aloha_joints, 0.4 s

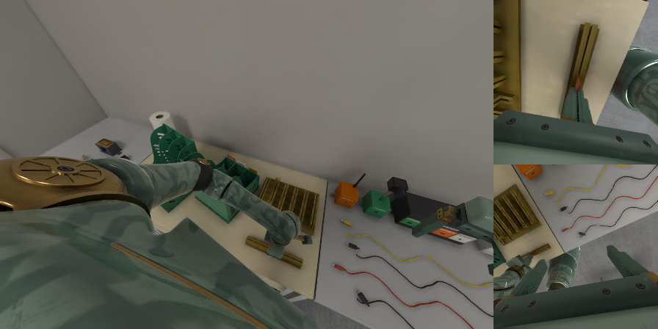R joints 92 53 -89 114 -125 111 -155, 407 -234 386, 0 0 -100, 0 -100 0, 110. L joints 47 22 -96 96 70 -89 32, 300 68 67, 1 0 -100, -97 -23 -1, 1. Torso joints 505. Base. Head 36 48. Camera 87 46 741, 54 39 -74, 59 -81 0
[0.813, 0.391, -1.668, 1.676, 1.221, -1.553, 0.557, 0.01, 1.610, 0.920, -1.556, 1.987, -2.184, 1.938, -2.703, 1.00, 0.505, 0.000, 0.000, 0.000, 0.628, 0.838]

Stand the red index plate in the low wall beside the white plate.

[0.848, 0.410, -1.661, 1.754, 1.271, -1.620, 0.614, 0.00, 1.610, 0.920, -1.556, 1.987, -2.184, 1.938, -2.703, 1.00, 0.505, 0.000, 0.000, 0.000, 0.628, 0.838]
